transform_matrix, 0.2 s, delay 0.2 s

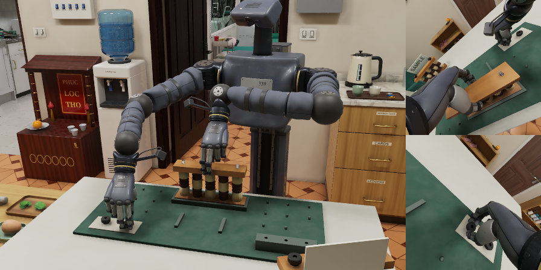R 735 -165 28, 0 0 -100, 93 36 0, 17, tips 15 30 124, 23 63 126, 5 61 125, -10 40 61, -21 40 55. L 517 -13 133, -1 -1 -100, -98 -20 1, 48, tips 14 -14 124, 23 -78 125, 6 -78 125, -10 -42 56, -22 -42 51. Base. Camera 1493 432 630, -85 -40 -35, -43 90 -2
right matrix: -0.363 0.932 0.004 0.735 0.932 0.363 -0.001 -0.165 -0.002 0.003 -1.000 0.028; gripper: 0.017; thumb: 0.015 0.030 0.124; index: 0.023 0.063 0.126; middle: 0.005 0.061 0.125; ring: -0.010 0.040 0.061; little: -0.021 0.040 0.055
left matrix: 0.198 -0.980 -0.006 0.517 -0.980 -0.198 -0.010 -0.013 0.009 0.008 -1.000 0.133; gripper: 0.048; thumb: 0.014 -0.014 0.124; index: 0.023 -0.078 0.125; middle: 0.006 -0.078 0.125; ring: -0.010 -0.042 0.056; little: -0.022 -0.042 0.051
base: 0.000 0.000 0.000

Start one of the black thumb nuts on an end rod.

right matrix: -0.388 0.922 0.001 0.723 0.922 0.388 -0.001 -0.152 -0.001 0.001 -1.000 0.055; gripper: 0.003; thumb: 0.018 0.057 0.114; index: 0.021 0.047 0.121; middle: 0.005 0.048 0.119; ring: -0.010 0.041 0.057; little: -0.021 0.041 0.052
left matrix: 0.198 -0.980 -0.006 0.516 -0.980 -0.198 -0.010 -0.012 0.009 0.008 -1.000 0.146; gripper: 0.066; thumb: 0.015 -0.006 0.124; index: 0.023 -0.087 0.125; middle: 0.006 -0.087 0.125; ring: -0.010 -0.041 0.060; little: -0.021 -0.040 0.056
